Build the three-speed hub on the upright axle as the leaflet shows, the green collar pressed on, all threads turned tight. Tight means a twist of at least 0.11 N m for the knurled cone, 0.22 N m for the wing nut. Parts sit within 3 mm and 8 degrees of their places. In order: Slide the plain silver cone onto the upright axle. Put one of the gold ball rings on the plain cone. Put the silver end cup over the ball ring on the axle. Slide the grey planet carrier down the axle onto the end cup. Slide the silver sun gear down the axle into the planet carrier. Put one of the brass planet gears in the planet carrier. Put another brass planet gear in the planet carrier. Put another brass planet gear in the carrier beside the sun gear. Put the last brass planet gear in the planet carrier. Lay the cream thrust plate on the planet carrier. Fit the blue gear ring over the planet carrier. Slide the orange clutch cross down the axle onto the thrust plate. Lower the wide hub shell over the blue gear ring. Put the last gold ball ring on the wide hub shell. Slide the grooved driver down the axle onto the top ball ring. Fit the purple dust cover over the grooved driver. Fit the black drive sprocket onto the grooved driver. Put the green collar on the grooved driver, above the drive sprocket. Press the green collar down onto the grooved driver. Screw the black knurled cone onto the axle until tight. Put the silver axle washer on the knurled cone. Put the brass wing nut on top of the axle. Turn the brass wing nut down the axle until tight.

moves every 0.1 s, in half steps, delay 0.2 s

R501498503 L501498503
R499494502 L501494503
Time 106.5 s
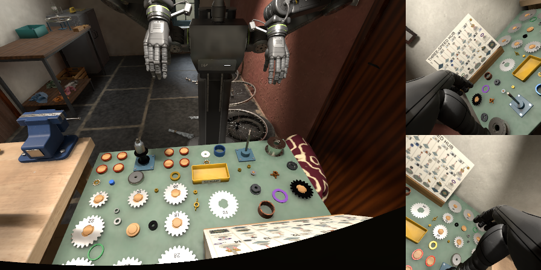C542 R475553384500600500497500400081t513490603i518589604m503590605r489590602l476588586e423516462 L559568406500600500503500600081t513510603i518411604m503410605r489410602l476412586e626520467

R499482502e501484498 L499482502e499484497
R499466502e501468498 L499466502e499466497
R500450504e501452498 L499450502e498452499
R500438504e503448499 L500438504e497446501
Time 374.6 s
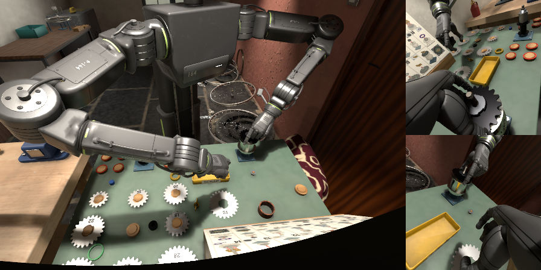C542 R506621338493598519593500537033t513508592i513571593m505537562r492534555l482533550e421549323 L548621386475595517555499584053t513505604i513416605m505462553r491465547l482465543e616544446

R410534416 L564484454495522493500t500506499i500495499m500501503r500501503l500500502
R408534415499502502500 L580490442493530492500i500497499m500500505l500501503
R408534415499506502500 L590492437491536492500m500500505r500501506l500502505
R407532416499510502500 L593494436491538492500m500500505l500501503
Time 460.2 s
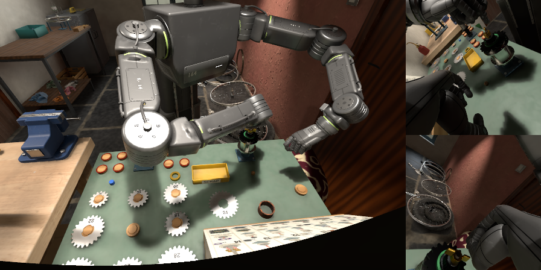C542 R549607389505596527549474583000t519538568i514542605m505536563r492534556l481533551e473566322 L583618362500600500599500511019t514482591i514439592m505464562r491467555l482467550e612549431

R503530506
R507520492
R512510479
R507502467
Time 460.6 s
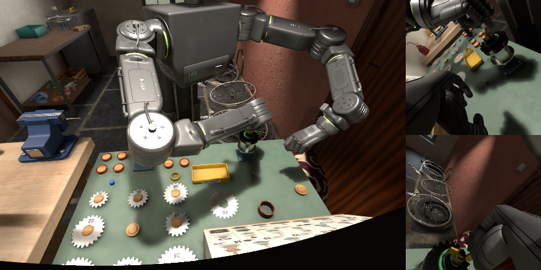C542 R550612390505596527549474583000t518537568i515541605m505536562r492534556l481533550e474568323 L583618362500600500599500511019t514482591i514439592m505464562r491467555l482467550e612549431

R499500462
R485500466
R472500472
R463500483i500496499
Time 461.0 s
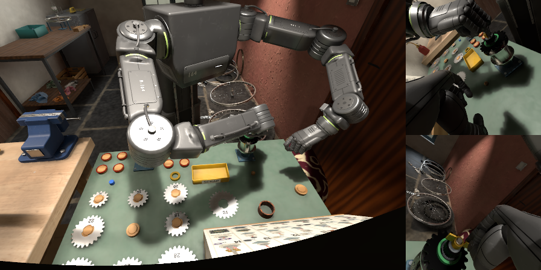C542 R551613385505596527549474583000t518537568i514543605m505536562r492534556l481533550e472568323 L583618362500600500599500511019t514482591i514439592m505464562r491467555l482467550e612549431

R458500497
R460498514
R464500530i501495498e486498496
R477500540i501494498e504498500
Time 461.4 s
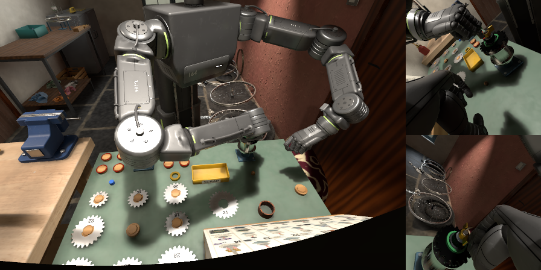C542 R546613382506596526549474583000t518537568i514543606m505536562r492534555l481533550e466568321 L583619362500600500599500511019t514482591i514439592m505464562r491467555l482467550e612549431

R495498541i500499500e520498502
R513498538
R526498531i499504501
R534500517i499503501
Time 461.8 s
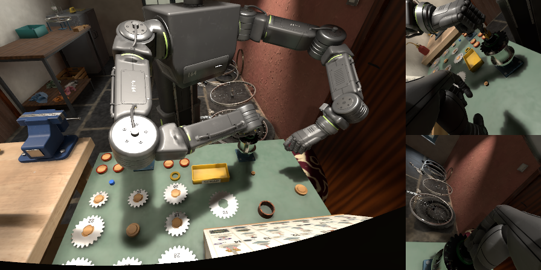C542 R543613387505596526549474583000t518537568i515536603m505536562r492534555l481533550e466568321 L582618362500600500599500511019t514482591i514439592m505464562r491467555l482467550e612549431

R536500505i499505502
R534500490i499506502
R527498474
R514498464
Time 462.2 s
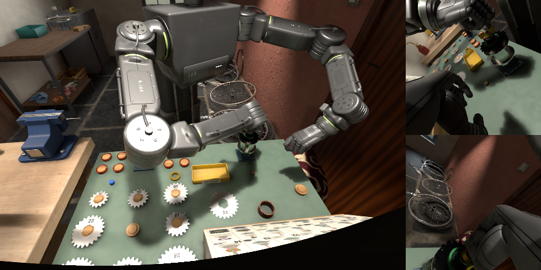C542 R549613390505596527549474583000t518536568i515538604m505536562r492534555l481533550e473569323 L582618362500600500599500511019t514482591i514439592m505464562r491467555l482467550e612550431

R500500461i499503501
R483500465
R471500474
R462500485
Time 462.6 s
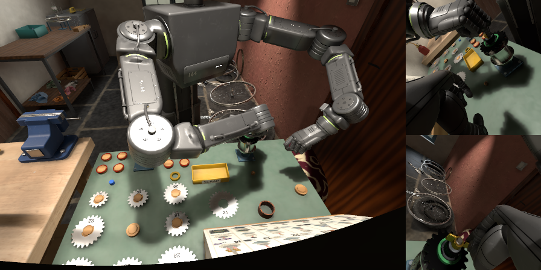C542 R551613384505596527549474583000t518537568i514544606m505536562r492534555l481533550e471569323 L583618362500600500599500511019t514482591i514439592m505464562r491467555l482467550e612550431

R459500499i501495499
R460500516i501494498e476494493
R465500533i501494498e489494496
R479498541
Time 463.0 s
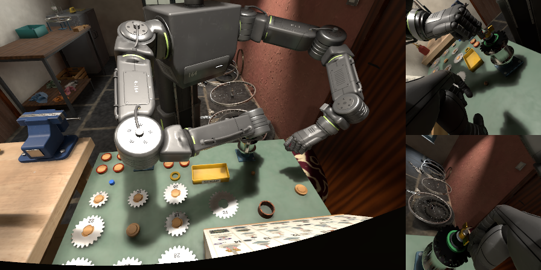C542 R546613381506596526550474583000t518537568i514544606m505536562r492534555l481533550e466568321 L583619362500600500599500511019t514482591i514439592m505464562r491467555l482467550e612549431

R495498541i500501501
R513500538
R527500529i499503501
R534500517
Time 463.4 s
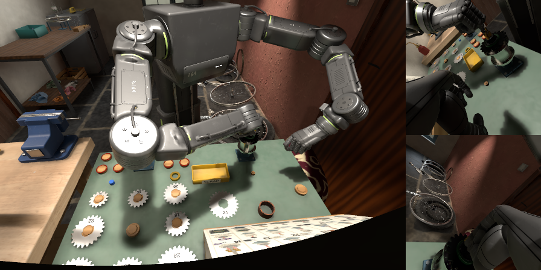C542 R543613388505596526549474583000t518537568i515537603m505536562r492534555l481533550e468568322 L582618362500600500599500511019t514482591i514439592m505464562r491467555l482467550e612549431

R537500503i499505502
R533498487
R527498474i499505502
R513500466
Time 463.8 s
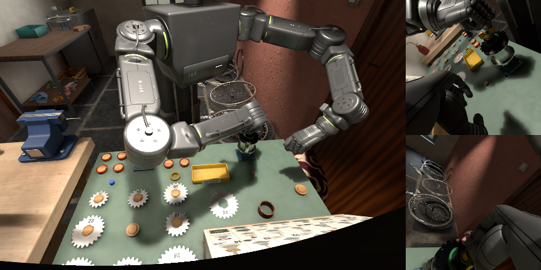C542 R549613390505596527549474583000t518537568i515538604m505536562r492534555l481533550e473569323 L582618362500600500599500511019t514482591i514439592m505464562r491467555l482467550e612549431

R499500462
R483500465
R471500474
R461500487
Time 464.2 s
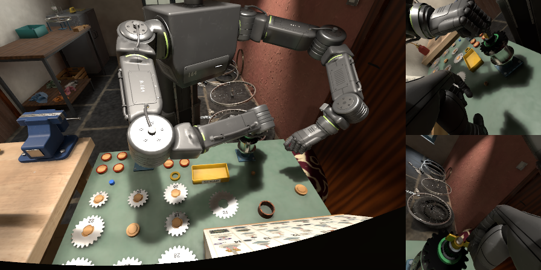C542 R551613384505596527549474583000t518537568i514544606m505536562r492534555l481533550e471569323 L583618362500600500599500511019t514482591i514439592m505464562r491467555l482467550e612549431

R458500501e468492491
R460500516i501496499
R465500533i501496499
R479500541i501495498
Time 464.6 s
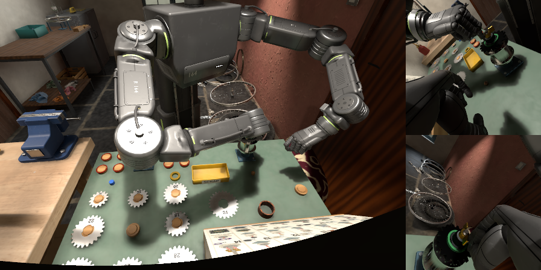C542 R547613382506596526549474583000t518537568i514544606m505536562r492534555l481533550e467569322 L583619362500600500599500511019t514482591i514439592m505464562r491467555l482467550e612549431

R497498542i500498499
R514498536i500501500
R527500529i499504502
R535500516i499505502
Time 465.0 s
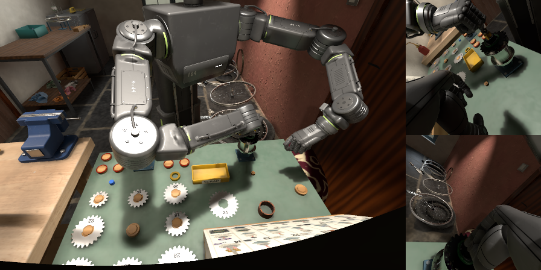C542 R543613388505596526549474583000t518537568i515536603m505536562r492534555l481533550e468569322 L582618362500600500599500511019t514482591i514439592m505464562r491467555l482467550e612549431

R537500503
R533498487i499506502
R525500473i499506502
R513500466
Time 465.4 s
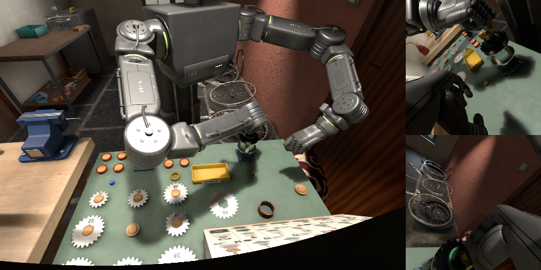C542 R549614390505596527549474583000t518537568i515537603m505536562r492534555l481533550e473569323 L582618362500600500599500511019t514482591i514439592m505464562r491467555l482467550e612549431

R499500462i499505501
R483500465i499504501
R469498473i500501500e468492488
R461498487i500496499
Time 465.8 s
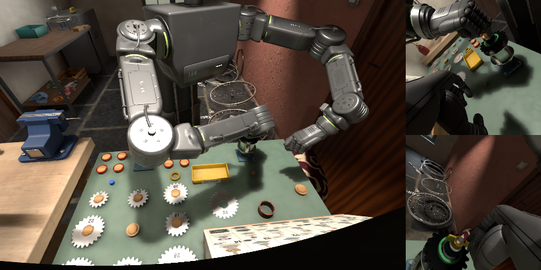C542 R551614384505596527549474583000t518537568i514546606m505536562r492534555l481533550e471570323 L583618362500600500599500511019t514482591i514439592m505464562r491467555l482467550e612549431

R458500501
R461500519i501492498
R464500535i501492498
R472500548i501493498
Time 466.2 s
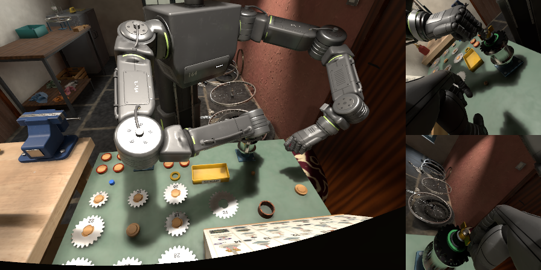C542 R547614381506596526550474583000t518537568i513549607m505536562r492534555l481533550e466568321 L583619362500600500599500511019t514482591i514439592m505464562r491467555l482467550e612549431

R492498546i501494498
R513500538i500497499
R529502526i500498499
R535502511
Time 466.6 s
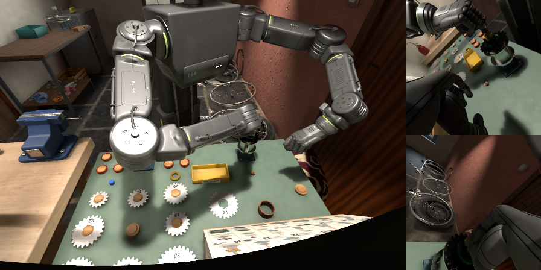C542 R543613387506596526549474583000t518537568i515536603m505536562r492534555l481533550e466569322 L582618362500600500599500511019t514482591i514439592m505464562r491467555l482467550e612549431

R537500500
R531500490
R524500482i499503501
R516500477
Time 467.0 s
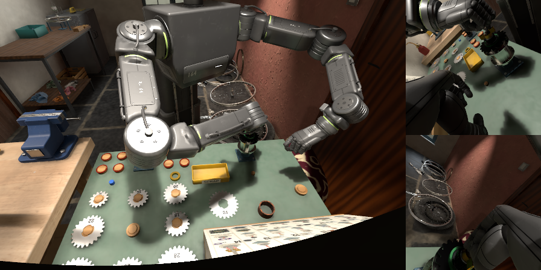C542 R548614390505596527549474583000t518537568i516532601m505536562r492534555l481533550e473570324 L582618362500600500599500511019t514482591i514439592m505464562r491467555l482467550e612549431

R509502473
R502500473i500500501e493494496
R498500476i500499500e491492495
R497498482i501496498
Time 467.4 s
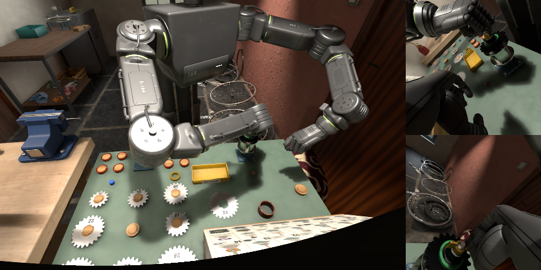C542 R551614387505596527549474583000t518537568i515539604m505536562r492534555l481533550e473570324 L583618362500600500599500511019t514482591i514439592m505464562r491467555l482467550e612550431

Ri501492497
hold
Ri502489496
Ri502488495
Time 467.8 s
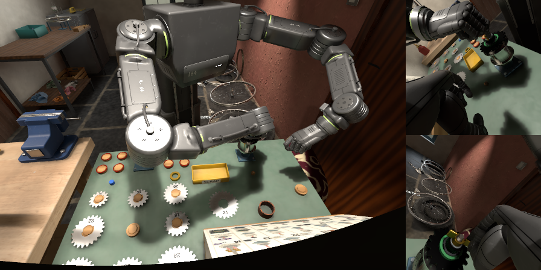C542 R551614385505596527549474583000t518537568i514544606m505536562r492534555l481533550e472569323 L583618363500600500599500511019t514482591i514439592m505464562r491467555l482467550e612549431

Ri502488495
Ri502487495
R495500497i503486494
R494500494
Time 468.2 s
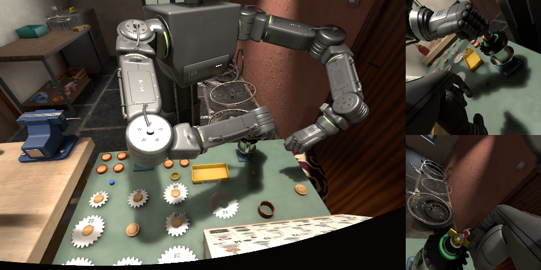C542 R551614385505596527549474583000t518537568i514542605m505536562r492534555l481533550e472569323 L583618363500600500599500511019t514482591i514439592m505464562r491467555l482467550e612549431

R491500488
R489498482i503486494
hold
Ri503486494
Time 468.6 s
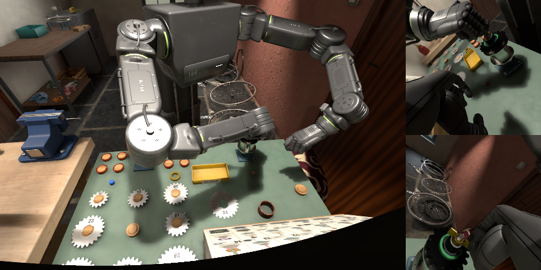C542 R551614384505596527549474583000t518537568i514541605m505536562r492534555l481533550e471569323 L583618363500600500599500511019t514482591i514439592m505464562r491467555l482467550e612549431

Ri503485493
hold
hold
R487500490
R482500487
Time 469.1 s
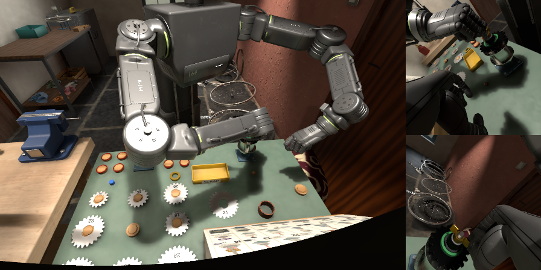C542 R550614383505596527549474583000t518537568i514543605m505536562r492534555l481533550e471569323 L583618363500600500599500511019t514482591i514439592m505464562r491467555l482467550e612549431

R482500487
hold
Ri504480492
hold
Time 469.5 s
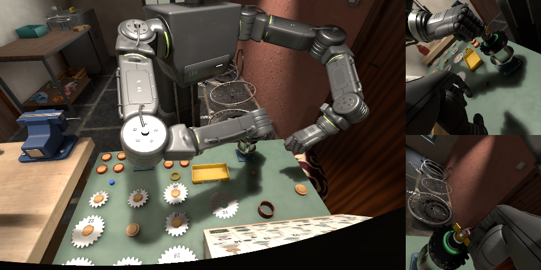C542 R549614383505596527549474583000t518537568i514546606m505536562r492534555l481533550e469569322 L583619362500600500599500511019t514482591i514439592m505464562r491467555l482467550e612549431

Ri504481492
Ri503484493
R487500495i503484493
R484500495i503482492
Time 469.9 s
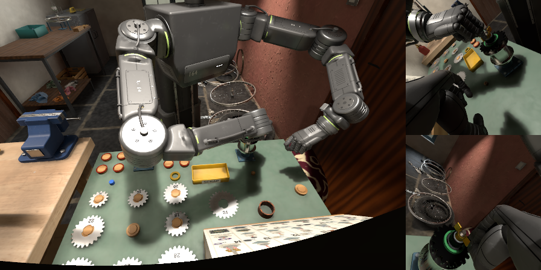C542 R549614382505596527549474583000t518537568i514545606m505536562r492534555l481533550e469569322 L583619363500600500599500511019t514482591i514439592m505464562r491467555l482467550e612549431

R484498495
Ri503481492
Ri503478491
Ri503481492
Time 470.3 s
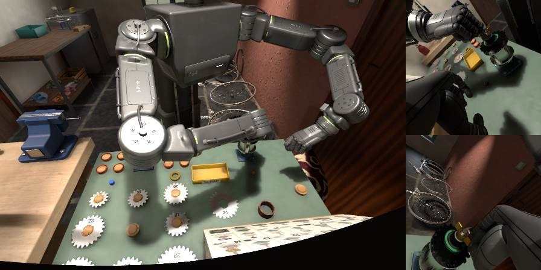C542 R549614382506596527549474583000t518537568i514547607m505536562r492534555l481533550e468569322 L583619362500600500599500511019t514482591i514439592m505464562r491467555l482467550e612549431

Ri504479492
R488500497i504479492
Ri504480492
R485500498
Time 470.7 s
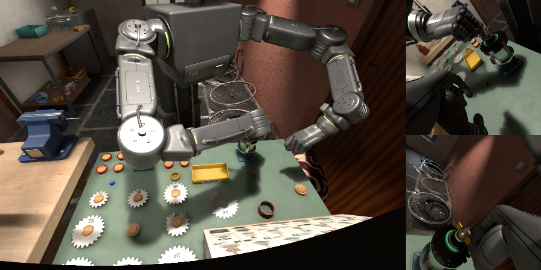C542 R549614382506596527549474583000t518537568i513548607m505536562r492534555l481533550e468569322 L583619362500600500599500511019t514482591i514439592m505464562r491467555l482467550e612549431

Ri504480492
hold
R485500498
hold
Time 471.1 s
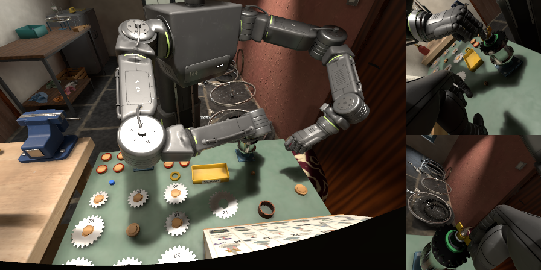C542 R548614382506596527549474583000t518537568i513548607m505536562r492534555l481533550e468569322 L583619362500600500599500511019t514482591i514439592m505464562r491467555l482467550e612549431

hold
R495500501
R504500505
R509498508
R514496508
R510486503i503484493
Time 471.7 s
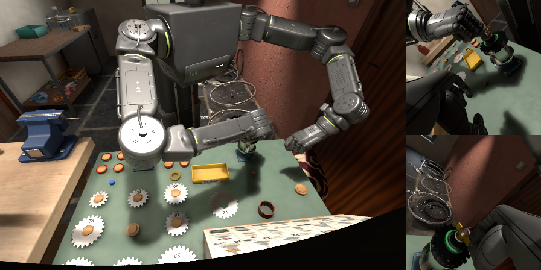C542 R549614383505596527549474583000t518537568i514544606m505536562r492534555l481533550e470569323 L583618362500600500599500511019t514482591i514439592m505464562r491467555l482467550e612549431

R504470500
R499450497
R491434495e496464484
R481432482497508501500i500501501e483452478
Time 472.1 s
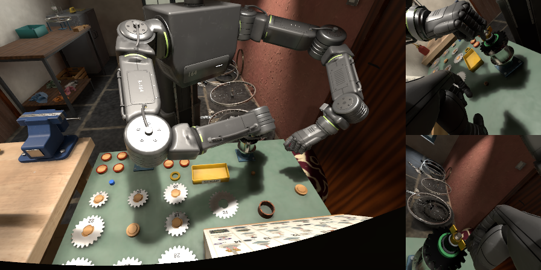C542 R551612384505596527549474583000t518537568i515535603m505536562r492534555l481533550e472569323 L583618362500600500599500511019t514482591i514439592m505464562r491467555l482467550e612549431

R467440465491514504500t500501500i499505502
R449458440485524505500
R432474421482532508500i499502501
R423486409481536510500i499503501
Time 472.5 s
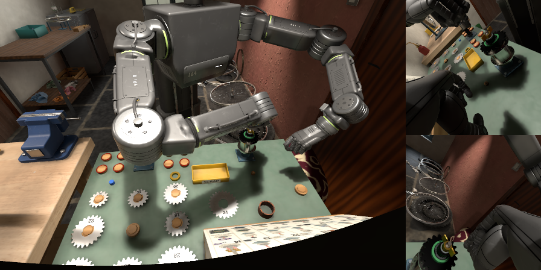C542 R549601380506597524553477582000t518536568i516535603m505536562r492534555l481533550e469561319 L583618362500600500599500511019t514482591i514439592m505464562r491467555l482467550e612549431

R420490407480538511500i500502501
R421492408480536511500
R427492414481534510500i500501500e406460506
R442494432483528509500i499502501
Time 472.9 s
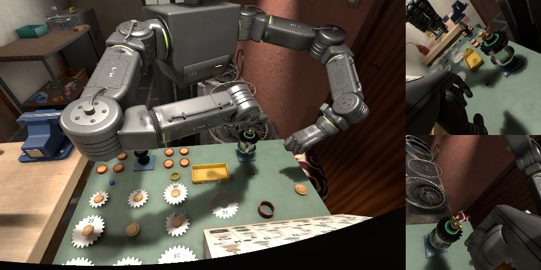C542 R535598363504599511571490569000t518537568i515538604m505536562r492534555l481533550e446551316 L582618362500600500599500511019t514482591i514439592m505464562r491467555l482467550e612549431

R459496451487520506500i499501500
R477498473
R488498489496506502500
hold
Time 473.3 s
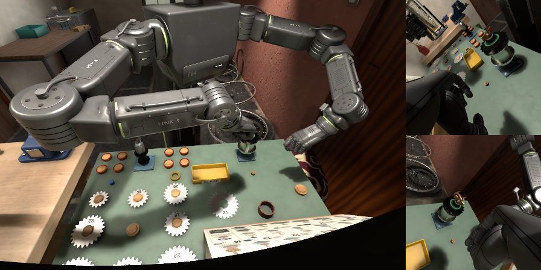C542 R526597352501600502581498558000t518537568i515538604m505536562r492534555l481533550e437547317 L582618362500600500599500511019t514482591i514439592m505464562r491467555l482467550e612549431

Ri499504501
hold
hold
Ri500501501
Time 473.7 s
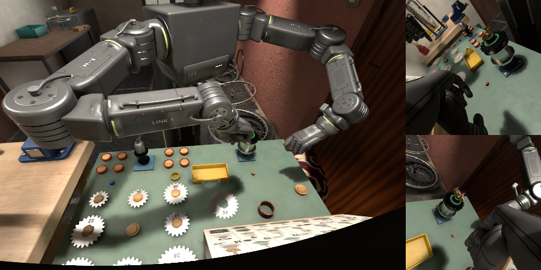C542 R524597350500600500583500556000t518537568i515539604m505536562r492534555l481533550e435547318 L582618362500600500599500511019t514482591i514439592m505464562r491467555l482467550e612549431

hold
R501500503
Ri500501500
hold
hold
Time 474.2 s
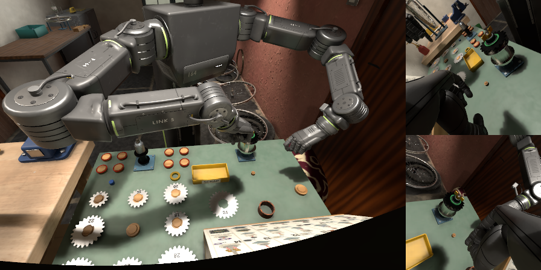C542 R525597350500600500583500556000t518537568i515539604m505536562r492534555l481533550e435547318 L582618362500600500599500511019t514482591i514439592m505464562r491467555l482467550e612549431

R514502520504492498500i500499500
R528504539507486495500i500498500
R547510562513476494500i500499500
R561512579516470493500i500501500
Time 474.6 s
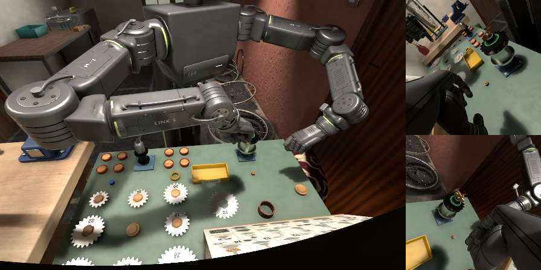C542 R526597352500600501581499558000t518537568i515540604m505536562r492534555l481533550e436547318 L582618362500600500599500511019t514482591i514439592m505464562r491467555l482467550e612549431

R571516589518466492500
R573516593519466490500e608542505
R575516594520466489500e606546513
R571516592520466489500i500501501e605548522
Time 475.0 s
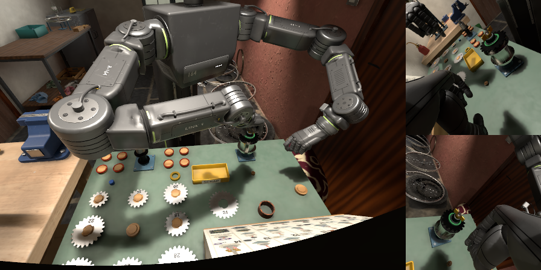C542 R539600367503599513567488573000t518537568i515538604m505536562r492534555l481533550e454554316 L582619362500600500599500511019t514482591i514439592m505464562r491467555l482467550e612549431

R564522581519470490500e592550528
R550530566516476493500
R529540542i499501500
R511548520504494498500
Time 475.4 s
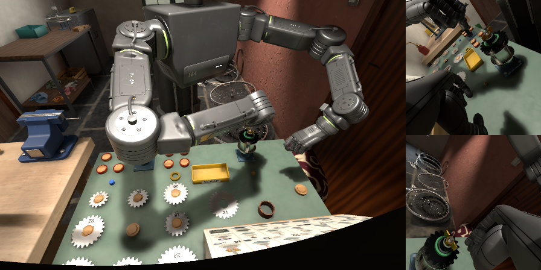C542 R549603381505597524553477581000t518537568i515539604m505536562r492534555l481533550e468560319 L583618362500600500599500511019t514482591i514439592m505464562r491467555l482467550e612549431

R501550505501498498500
R496544500
R489528496
R482512492
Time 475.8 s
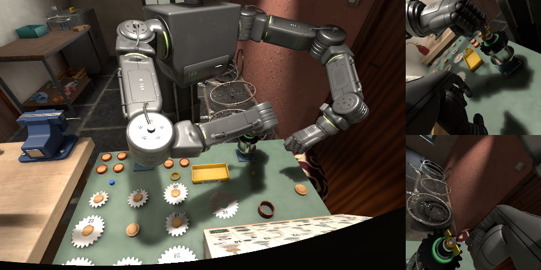C542 R552611384505596527549474583000t518537568i515540604m505536562r492534555l481533550e473567323 L583618362500600500599500511019t514482591i514439592m505464562r491467555l482467550e612549431

R477504491
R475500490
R475500490i500502501
R475500490
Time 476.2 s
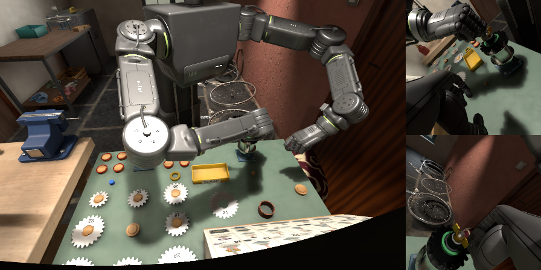C542 R550614383505596527549474583000t518537568i514542605m505536562r492534555l481533550e471569323 L583618362500600500599500511019t514482591i514439592m505464562r491467555l482467550e612549431

R474500492
R476500493
Ri502489497
R482500499i502485497
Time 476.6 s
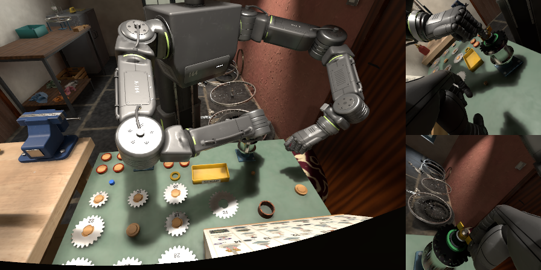C542 R547614381506596527550474583000t518537568i512554608m505536562r492534555l481533550e467569322 L583619362500600500599500511019t514482591i514439592m505464562r491467555l482467550e612549431

Ri503482496
Ri503480495
Ri504478494
Ri504476494
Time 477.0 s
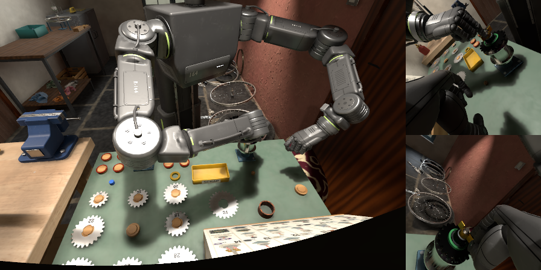C542 R547614381506596527550474583000t518537568i512556608m505536562r492534555l481533550e466569322 L583619362500600500599500511019t514482591i514439592m505464562r491467555l482467550e612549431

Ri504475493
R483500502i504474492
Ri505473491
Ri504473491
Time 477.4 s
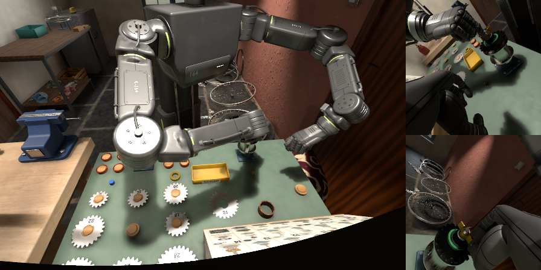C542 R547614381506596527550474583000t518537568i512554608m505536562r492534555l481533550e466569322 L583619362500600500599500511019t514482591i514439592m505464562r491467555l482467550e612549431

Ri503471490
Ri505471489
Ri505473490
hold
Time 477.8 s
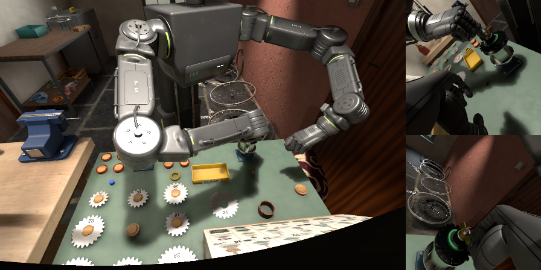C542 R547614381506596527550474583000t518537568i513550607m505536562r492534555l481533550e466569322 L583619363500600500599500511019t514482591i514439592m505464562r491467555l482467550e612549431

hold
R494500503i505474490
R504500509
R516500512i505474489e535498507
R521498512i505475488
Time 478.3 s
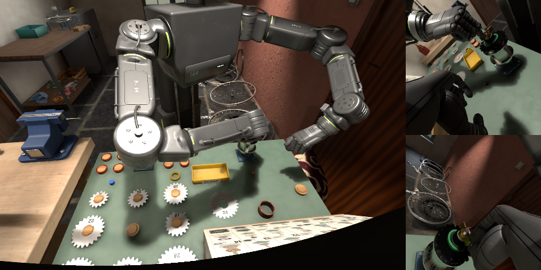C542 R547614382506596527550474583000t518537568i513548607m505536562r492534555l481533550e466569322 L583619362500600500599500511019t514482591i514439592m505464562r491467555l482467550e612549431

R517486507i505478488
R510470503i504483490
R502450501i503487492
R495436497i502492495
